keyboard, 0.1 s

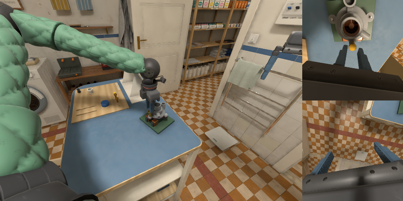R 404 157 313, 0 100 0, -77 0 64, 110. L -7 392 473, 0 100 0, 46 0 -89, 28. Base. Head 26 36. Camera 1372, 0 59 81, 100 0 0

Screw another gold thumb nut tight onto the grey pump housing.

L> a11 r9 w3 q3 x1
